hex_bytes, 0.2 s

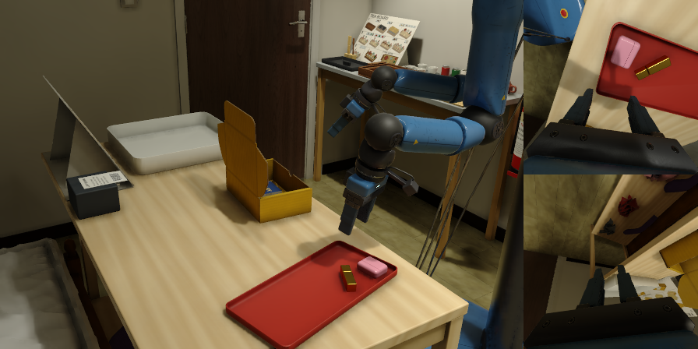R 228 541 1588, -59 78 20, -34 0 -94, 26. L 204 562 1029, -17 98 14, -63 0 -78, 62. Base. Camera 663, 0 40 92, 100 0 0

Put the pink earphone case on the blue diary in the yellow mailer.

800800800800800800B91A0889E81F85F7FA962566800800800
